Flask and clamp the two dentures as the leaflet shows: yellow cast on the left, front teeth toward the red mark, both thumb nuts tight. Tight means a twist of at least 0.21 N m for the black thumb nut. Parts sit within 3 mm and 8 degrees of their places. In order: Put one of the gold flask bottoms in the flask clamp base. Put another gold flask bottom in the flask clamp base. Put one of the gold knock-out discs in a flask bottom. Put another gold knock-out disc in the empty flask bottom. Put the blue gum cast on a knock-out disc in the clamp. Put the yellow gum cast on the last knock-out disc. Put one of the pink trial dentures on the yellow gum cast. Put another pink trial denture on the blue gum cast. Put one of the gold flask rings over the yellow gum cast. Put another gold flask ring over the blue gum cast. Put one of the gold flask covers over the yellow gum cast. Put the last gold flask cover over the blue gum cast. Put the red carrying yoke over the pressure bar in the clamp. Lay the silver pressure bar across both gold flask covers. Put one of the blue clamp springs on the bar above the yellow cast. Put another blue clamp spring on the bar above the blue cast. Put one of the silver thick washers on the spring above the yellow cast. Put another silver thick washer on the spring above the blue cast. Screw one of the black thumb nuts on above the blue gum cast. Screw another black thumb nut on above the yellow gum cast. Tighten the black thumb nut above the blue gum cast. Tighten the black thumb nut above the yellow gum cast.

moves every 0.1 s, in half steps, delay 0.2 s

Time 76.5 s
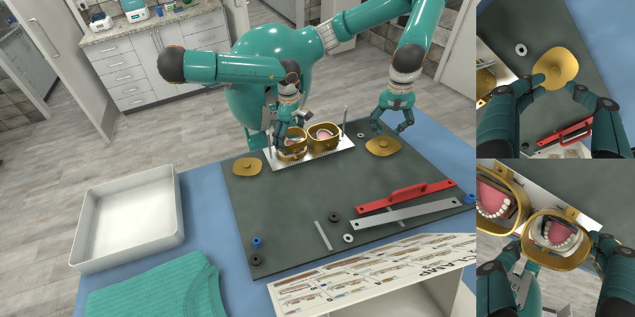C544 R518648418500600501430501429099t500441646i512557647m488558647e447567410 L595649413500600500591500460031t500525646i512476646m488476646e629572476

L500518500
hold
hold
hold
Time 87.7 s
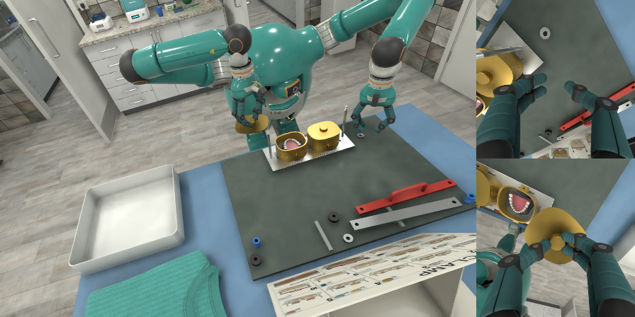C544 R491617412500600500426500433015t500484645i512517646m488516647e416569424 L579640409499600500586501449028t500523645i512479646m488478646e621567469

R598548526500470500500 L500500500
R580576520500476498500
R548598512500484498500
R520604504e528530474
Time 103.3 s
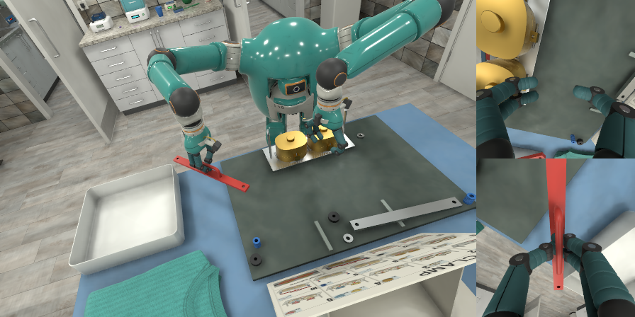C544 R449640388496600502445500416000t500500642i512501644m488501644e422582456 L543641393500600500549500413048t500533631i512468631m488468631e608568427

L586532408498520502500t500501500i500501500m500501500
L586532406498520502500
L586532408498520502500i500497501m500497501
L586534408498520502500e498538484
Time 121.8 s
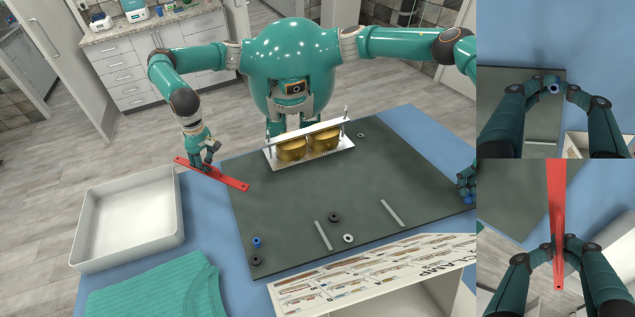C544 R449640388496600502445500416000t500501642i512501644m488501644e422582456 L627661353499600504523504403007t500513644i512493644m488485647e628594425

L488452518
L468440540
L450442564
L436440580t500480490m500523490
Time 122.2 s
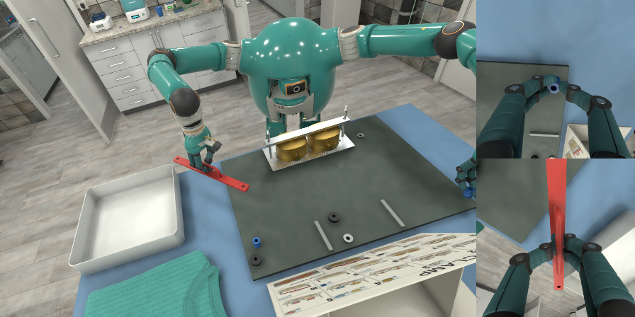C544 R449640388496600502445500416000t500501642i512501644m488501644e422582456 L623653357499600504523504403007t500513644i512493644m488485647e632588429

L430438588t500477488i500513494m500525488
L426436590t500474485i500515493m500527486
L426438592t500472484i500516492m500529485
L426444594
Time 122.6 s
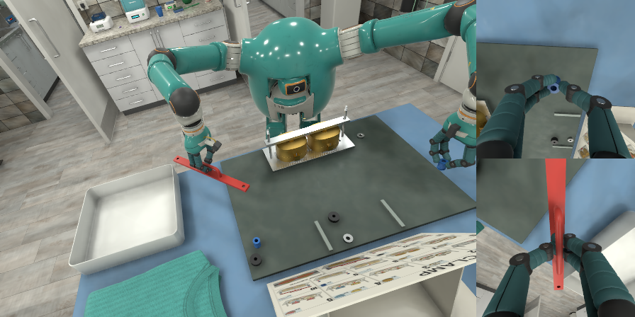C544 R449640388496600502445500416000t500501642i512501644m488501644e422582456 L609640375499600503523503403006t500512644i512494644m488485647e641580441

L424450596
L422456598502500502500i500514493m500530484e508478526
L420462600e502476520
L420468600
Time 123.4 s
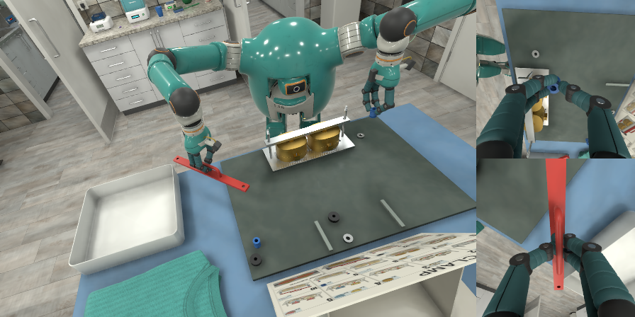C544 R449640388496600502445500416000t500501642i512501644m488501644e422582456 L577624417500600502523502403005t500512644i512495644m488485647e643572449

L460502550
L480508524t500474485i500513494
Lt500479489i500508497m500526487
Lt500482491i500506498m500524488
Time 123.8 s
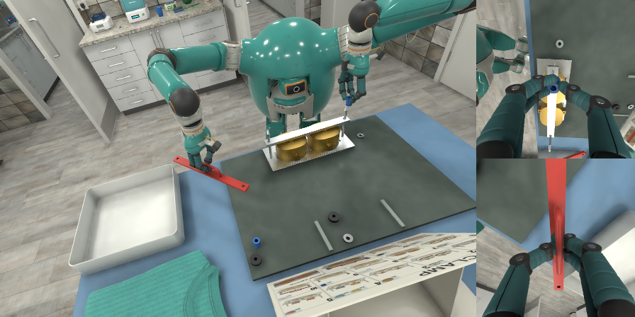C544 R449640388496600502445500416000t500501642i512501644m488501644e422583456 L568624429500600502523502403005t500512644i512495644m488485647e640570447

L500500500502500502500
hold
hold
L498508502
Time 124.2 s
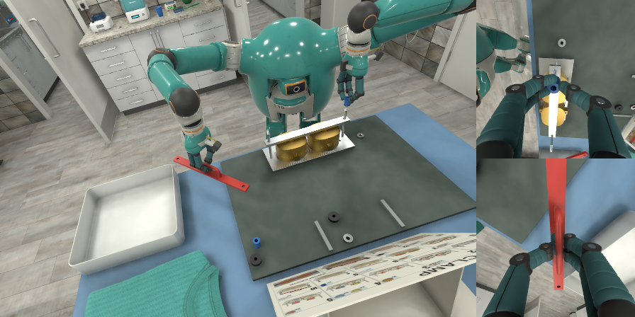C544 R449640388496600502445500416000t500501642i512501644m488501644e422582456 L567624429499600503523503403006t500512644i512494645m488485647e640570446

L498518502
L498528502502500500500
L500536502
L500542500
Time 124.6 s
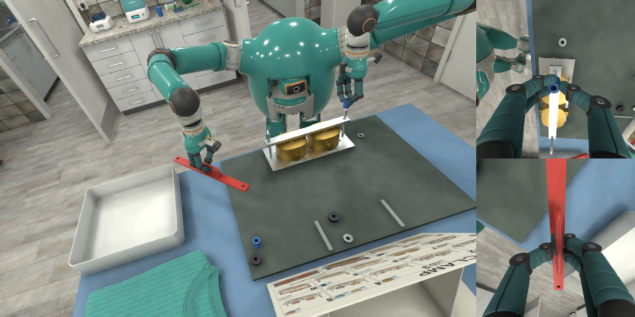C544 R449640388496600502445500416000t500501642i512501644m488501644e422582456 L567627429499600504523504403006t500512644i512494645m488485647e640571445

L500544500
L500538500
L500530502
L500516502
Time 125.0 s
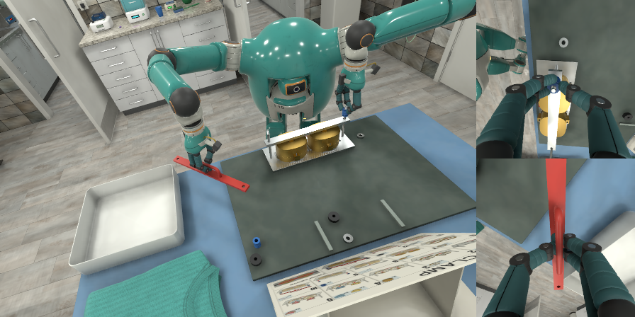C544 R449640388496600502445500416000t500501642i512501644m488501644e422582456 L567635429499600504523504403006t500512644i512494645m488485647e640573444

hold
Lt500478489i500508497m500527486
Lt500475486i500510495m500529484
Lt500480490i500509496m500523489
Lt500493497i500503499m500508497
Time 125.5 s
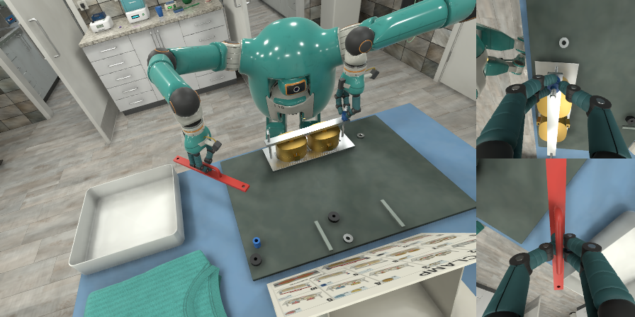C544 R449640388496600502445500416000t500501642i512501644m488501644e422582456 L567638429499600504523504403006t500512644i512494645m488485646e640574443

Lt500501500i500499500m500499500
Lt500502500i500497500m500498500
L500502500t500503500i500496500m500497500
hold
hold
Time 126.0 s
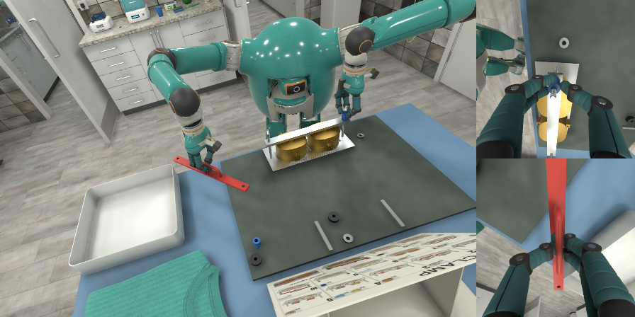C544 R449640388496600502445500416000t500501642i512501644m488501644e422583456 L567638429499600504523504403011t500515644i512493645m488483647e640574443

Li500498501
Lt500499500m500501500
hold
Li500499500
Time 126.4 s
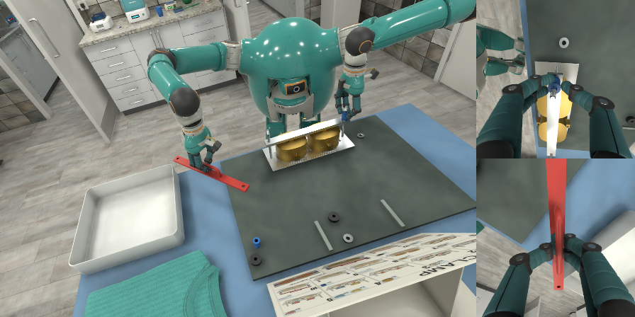C544 R449640388496600502445500416000t500501642i512501644m488501644e422582456 L567638429499600504523504403014t500516644i512490645m488482647e640574443

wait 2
L500472502
L500442498
L496424484i500499500e490472510
L488428466498500500500t500501501i500495501
L480476438t500502501i500494501
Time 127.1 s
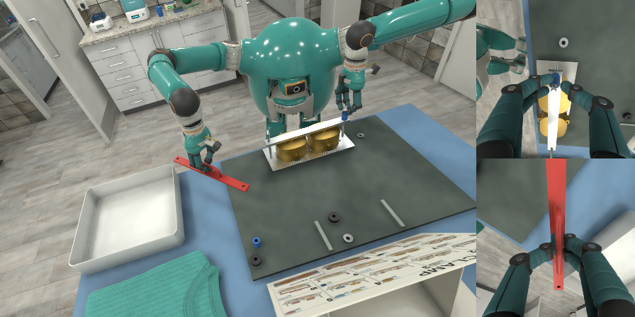C544 R449640388496600502445500416000t500501642i512501644m488501644e422582456 L567631429498600504523504403013t500516644i512489645m488482647e639571445

L474534416498500498500t500503501
L472564404498500498500
L470568404496500500500i500498500
L472568408496500500500e450520452
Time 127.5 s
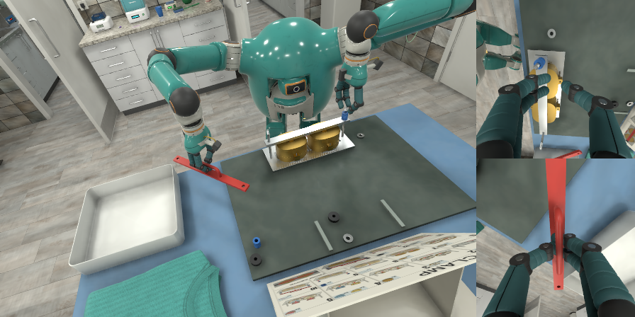C544 R449640388496600502445500416000t500501642i512501644m488501644e422583456 L562629414499600503523503403018t500518645i512484646m488482647e631571437

L474566412496500498500
L478554426
L484540448496500500500
L492520472
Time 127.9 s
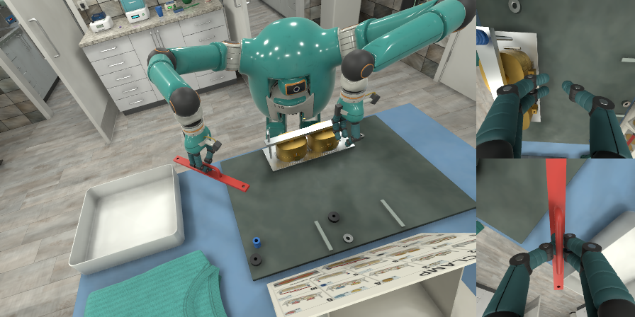C544 R449640388496600502445500416000t500501642i512501644m488501644e422582456 L557641397500600502523502403020t500519646i512482646m488482647e622575429

hold
L500500500
hold
hold
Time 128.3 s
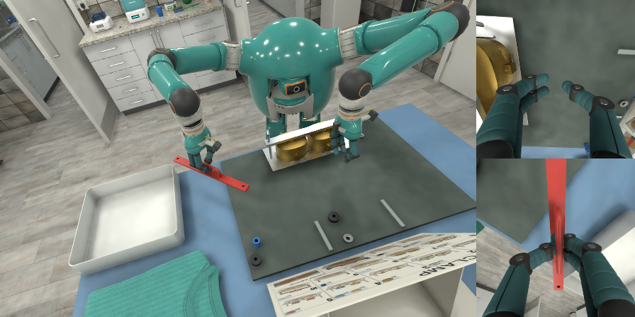C544 R449640388496600502445500416000t500501642i512501644m488501644e422582456 L554646390500600501523501403020t500519646i512482646m488482647e618578426

B502495500
B505487501
B508482501
B508482500
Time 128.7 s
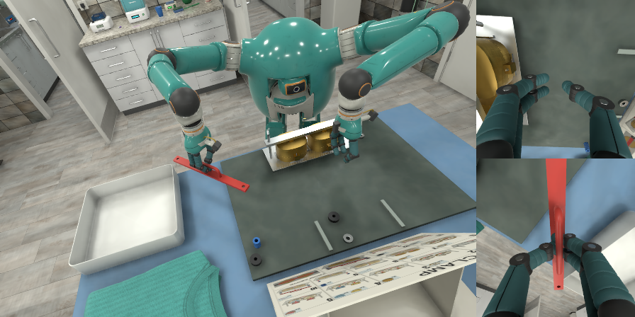C544 R449640388496600502445500416000t500501642i512501644m488501644e420582455 L554646390500600500523500403020t500519646i512482646m488482647e616578425

B505488500
hold
B500500500
B501500500
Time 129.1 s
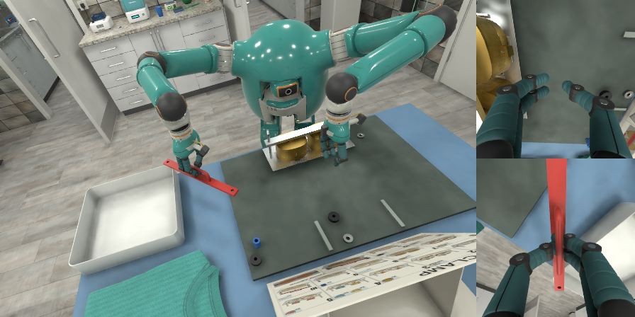C544 R441641386497600502445500416000t500501642i512501644m488501644e414583454 L546646388500600501523500403020t500519646i512482646m488482647e610578424

B501498500
B502496500
B502495500
B502494500
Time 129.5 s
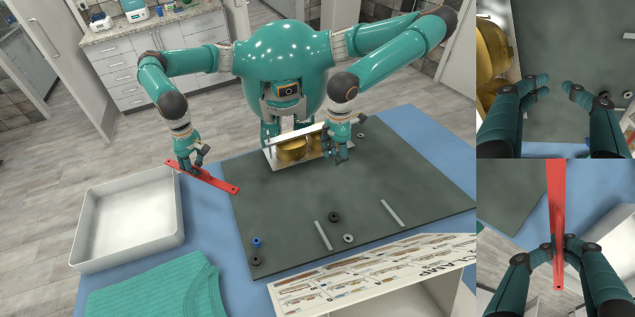C544 R441640386496600502445500416000t500501642i512501644m488501644e413582453 L546646388500600500524500403020t500519646i512482646m488482647e610578424

B503493500
B503493500
B503492501
B504492501
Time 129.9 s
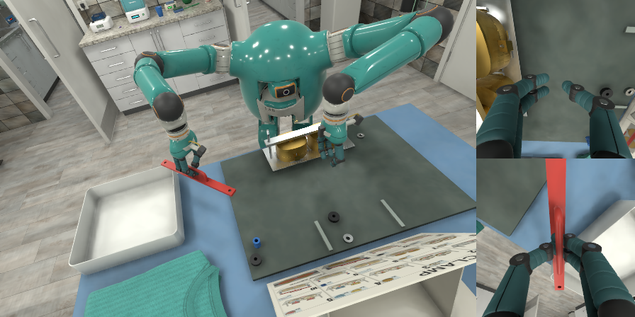C544 R439640386496600502445500416000t500501642i512501644m488501644e411582453 L544646387500600500524500403020t500519646i512482646m488482647e607578423

B504491500
B504491500
B504491500
B504490500
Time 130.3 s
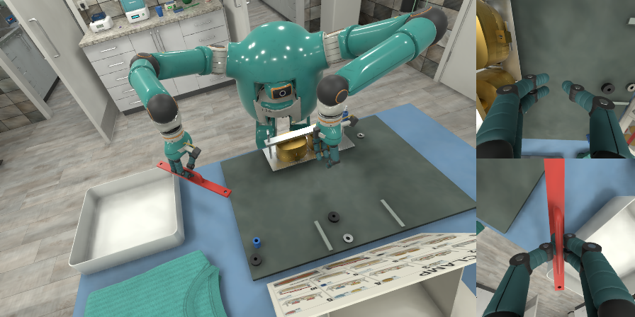C544 R435640384496600502445500416000t500501642i512501644m488501644e406582452 L539646386500600500524500403020t500519646i512482646m488482647e603578422

B504490500
B504490501
B504490501
B504490500
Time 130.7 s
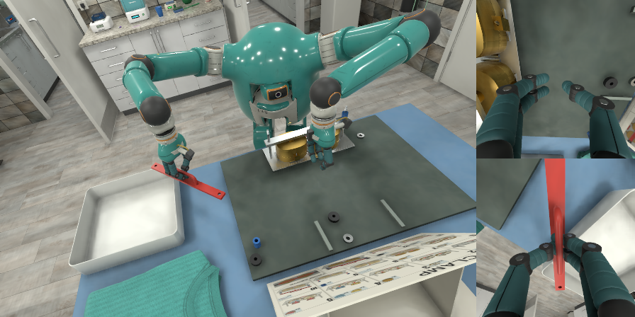C544 R431640384496600502446500416000t500501642i512501644m488501644e403582451 L536646385500600500524500403020t500519646i512482646m488482647e600578421

B504490500
B504491500
B504491500
B504492500
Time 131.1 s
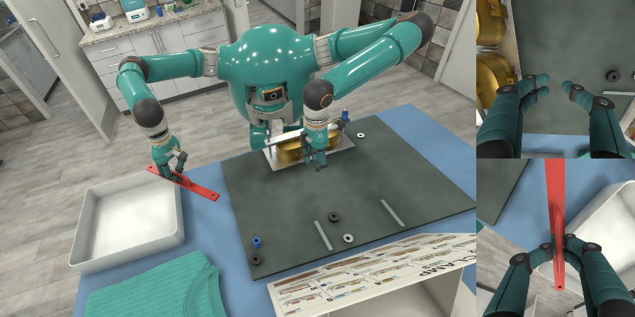C544 R426640382496600502446500416000t500501642i512501644m488501644e399582450 L531646384500600500524500403020t500519646i512482646m488482647e595578421

B504492501
B503493501
B503494500
B502495500
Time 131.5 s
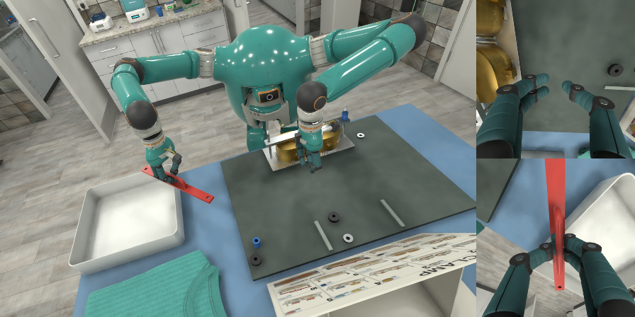C544 R422640381496600502446500416000t500501642i512501644m488501644e394582448 L527646383500600500524500403020t500519646i512482646m488482647e591578419

B502495500
B502496500
B501497500
hold
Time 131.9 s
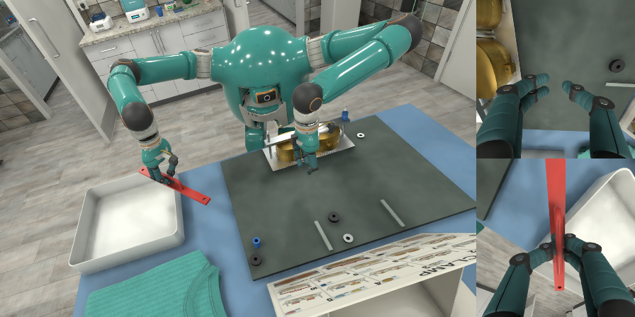C544 R420640381496600502446500416000t500501642i512501644m488501644e392582448 L525646383500600500524500403020t500519646i512482646m488482647e589578419

hold
B500500500
B501499500
hold
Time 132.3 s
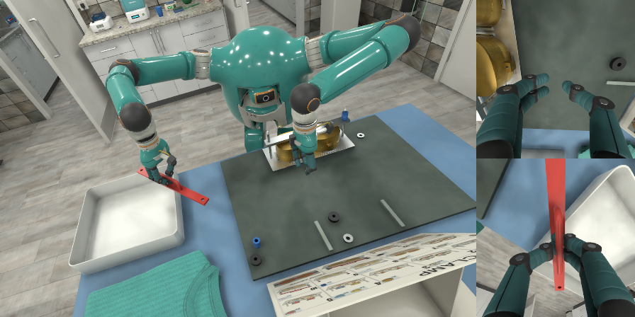C544 R419640381496600502446500416000t500501642i512501644m488501644e392582448 L524646383500600500524500403020t500519646i512482646m488482647e588578419

hold
B500499500
B501498500
B501497500
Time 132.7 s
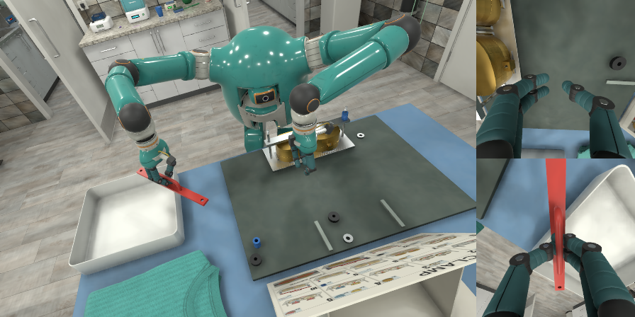C544 R419640380496600502446500416000t500501642i512501644m488501644e391582447 L524646382500600500524500403020t500519646i512482646m488482647e588578419

B501497500
B501497500
B501497500
B501497500
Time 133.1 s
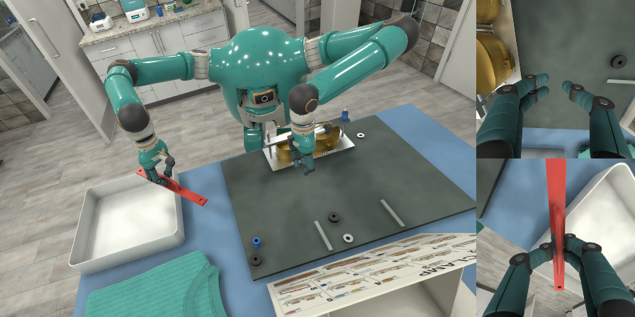C544 R418640380496600502446500416000t500501642i512501644m488501644e390582447 L523646382500600500524500403020t500519646i512482646m488482647e586578418

B502497500
B502497500
B502496500
B502496500
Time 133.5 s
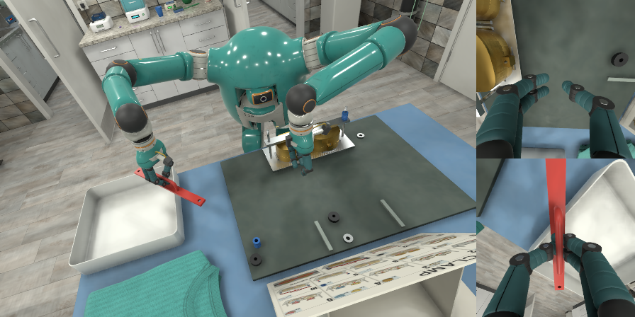C544 R416640380496600502446500416000t500501642i512501644m488501644e388582447 L521646382500600500524500403020t500519646i512482646m488482647e585578418

B502495500
B502495500
B502495500
B502495500
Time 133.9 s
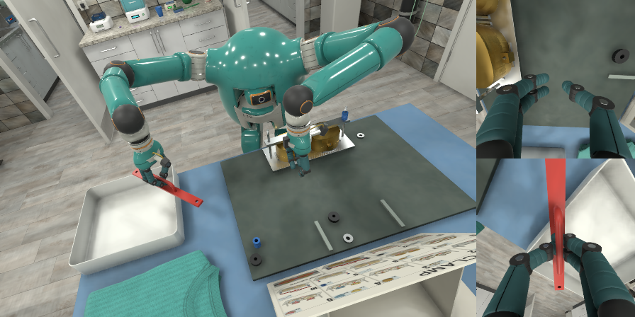C544 R415640379496600502446500416000t500501642i512501644m488501644e386582446 L519646381500600500524500403020t500519646i512482646m488482647e583578417

B502495501
B502495501
B502495500
B502495500
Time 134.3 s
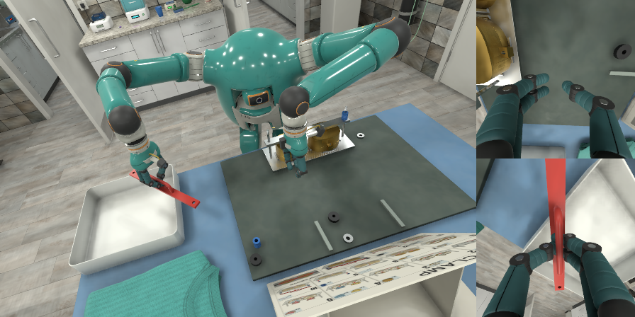C544 R412640378496600502446500416000t500501642i512501644m488501644e384582446 L517646381500600500524500403020t500519646i512482646m488482647e581578417

B502495500
B502495500
B502495500
B502495500
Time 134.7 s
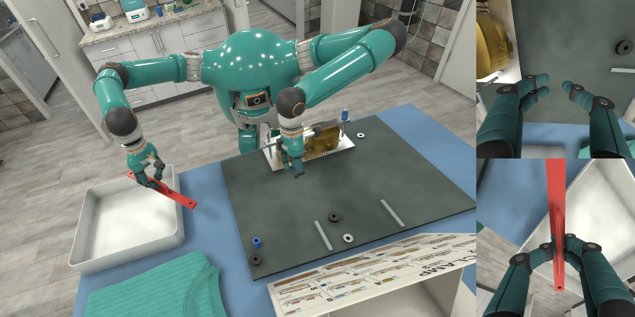C544 R410640378496600502446500416000t500501642i512501644m488501644e382582445 L515646380500600500524500403020t500519646i512482646m488482647e579578417

B502495500
B502496500
B502496500
B502495500
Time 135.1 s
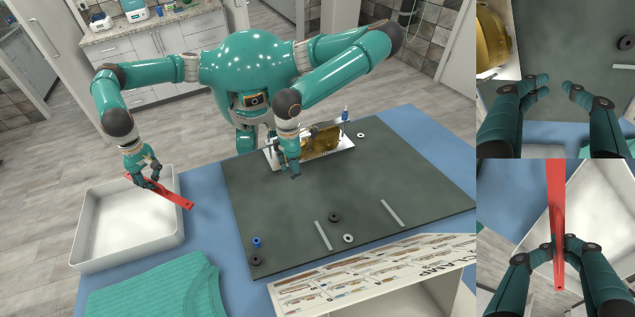C544 R408640377496600502446500416000t500501642i512501644m488501644e380582445 L513646380500600500524500403020t500519646i512482646m488482647e576578416

B502495500
B502496500
B502496500
B502496501
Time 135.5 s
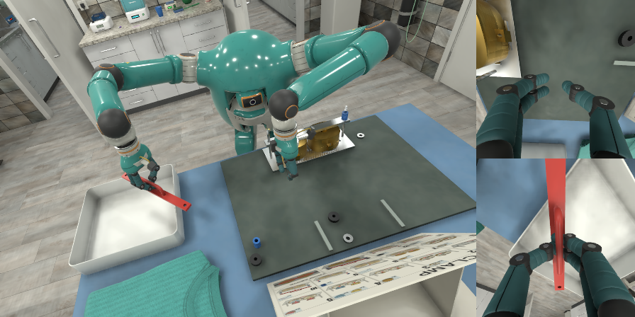C544 R406640377496600502446500416000t500501642i512501644m488501644e378582444 L511646379500600500524500403020t500519646i512482646m488482647e574578416

B501497501
B501497500
B501497500
B501497500
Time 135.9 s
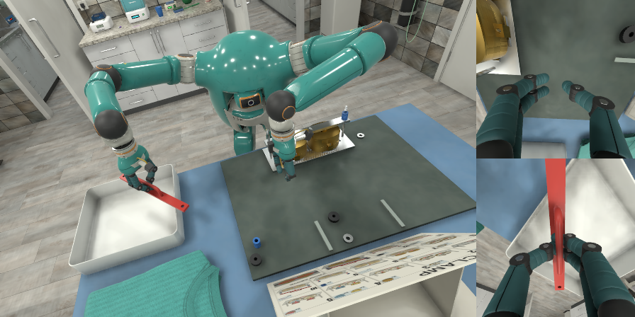C544 R405640376496600502446500416000t500501642i512501644m488501644e377582444 L509646379500600500524500403020t500519646i512482646m488482647e573578415

B501498500
B501498500
hold
B501499500
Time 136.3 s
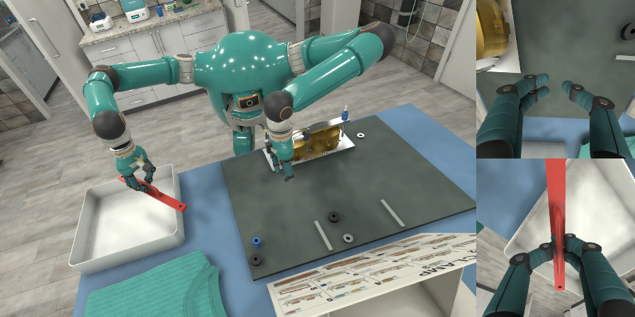C544 R403640376496600502446500416000t500501642i512501644m488501644e375582443 L508646379500600500524500403020t500519646i512482646m488482647e572578415

hold
B500499500
hold
B502496500
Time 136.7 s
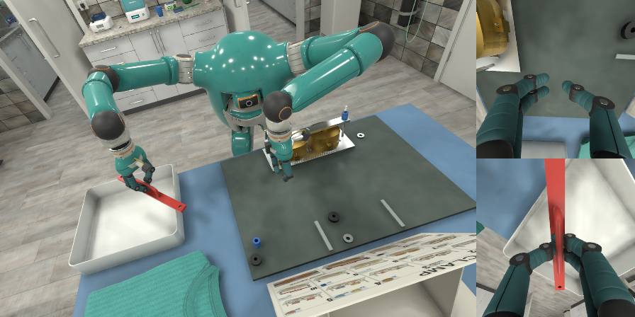C544 R403640376496600502446500416000t500501642i512501644m488501644e375582443 L508646378500600500524500403020t500519646i512482646m488482647e571578415

B505489500
B508481501
B510477501
B510478500
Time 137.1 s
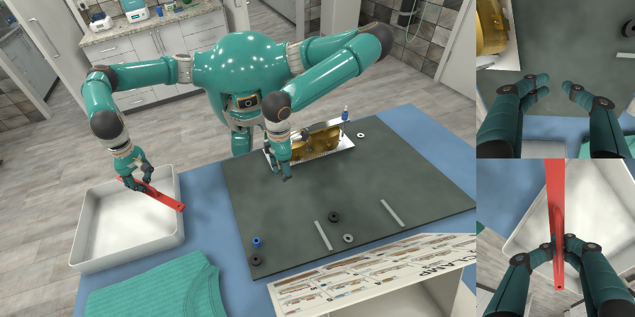C544 R401640375496600502446500416000t500501642i512501644m488501644e370582442 L505646378500600500524500403020t500519646i512482646m488482647e567578414

B507483500
hold
hold
hold
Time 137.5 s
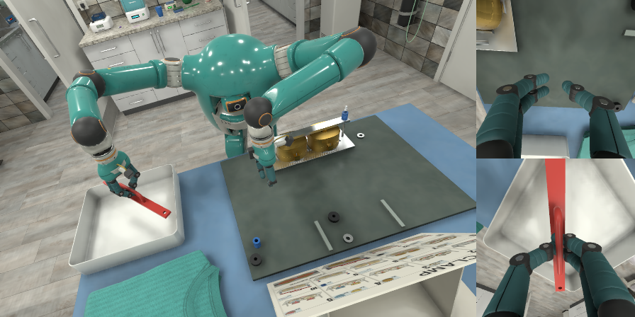C544 R391641373497600502446500416000t500501642i512501644m488501644e363582440 L496646375500600500524500403020t500519646i512482646m488482647e560578412

hold
hold
hold
hold
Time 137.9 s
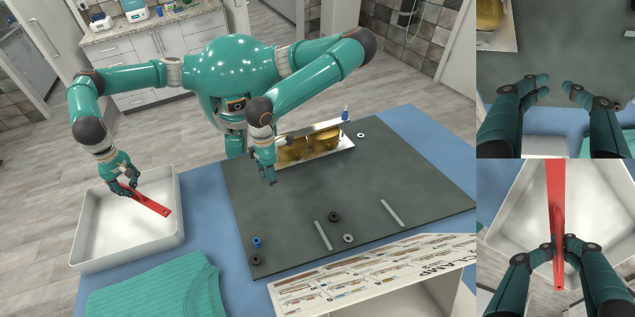C544 R392640373496600502446500416000t500501642i512501644m488501644e363582440 L497646376500600500525500403020t500519646i512482646m488482647e560578412

hold
L494502478500520500500t500504500i500496500m500496500
L486506454500544500500
L476510426500568498500
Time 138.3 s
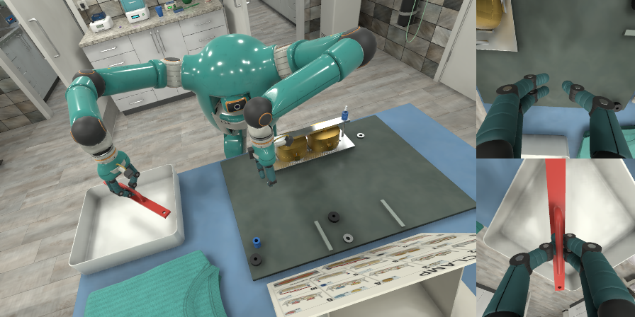C544 R392640373496600502446500416000t500501642i512501644m488501644e363582440 L496646375500600500523500403020t500519646i512482646m488482647e559578412

L470510406500586498500
L470512398502594498500
L470512402500592500500
L474510416500580500500
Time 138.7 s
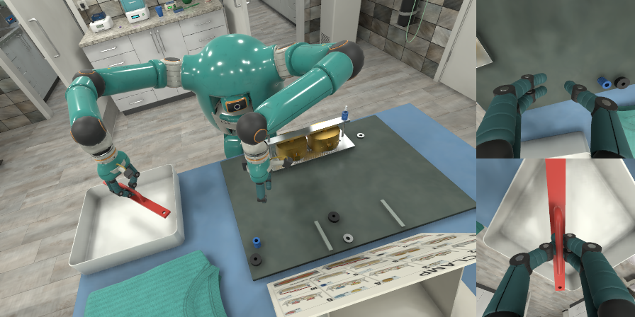C544 R391640373496600502446500416000t500501642i512501644m488501644e363582440 L491648358501600502470502405027t500523646i512478646m488479647e545586404

L478508428500568500500
L482506436500560498500
L486512450498548498500
L488516466498534500500
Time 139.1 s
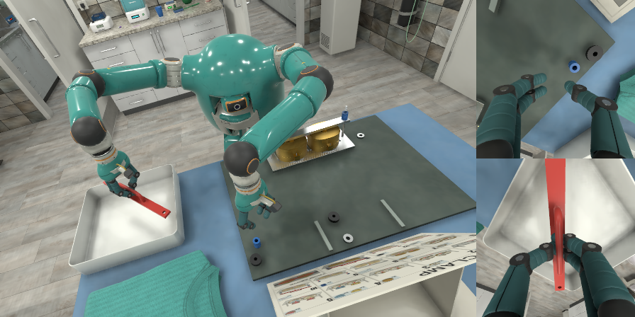C544 R391640373496600502446500416000t500501642i512501644m488501644e363582440 L486650343502600503428503431027t500523646i512478646m488479647e530592400

L496514480498518500500
L498506492
L500500498498502500500
hold
